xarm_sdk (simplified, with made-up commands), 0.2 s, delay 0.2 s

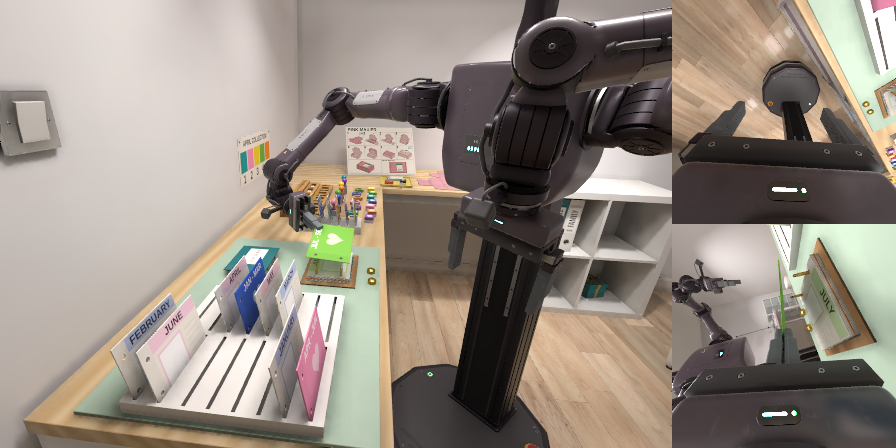R 317 -366 109, -1 97 -23, -10 -23 -97, 1. L 398 161 221, -15 -10 -98, -1 -99 10, 110. Base. Camera 839 348 465, -59 -72 -36, -78 63 3
right.set_servo_cartesian([317.4, -366.3, 109.2, -103.2, 5.6, -0.8])
right.set_gripper_position(10)
left.set_servo_cartesian([398.1, 160.8, 221.5, 174.2, 8.7, -1.5])
left.set_gripper_position(850)
base.move(0.0, 0.0, 0.0)

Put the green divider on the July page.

right.set_servo_cartesian([316.1, -365.4, 92.0, -100.3, 10.0, -1.3])
right.set_gripper_position(2)
left.set_servo_cartesian([397.2, 160.9, 221.9, 174.1, 8.6, -1.5])
base.move(0.1, 0.1, 0.0)
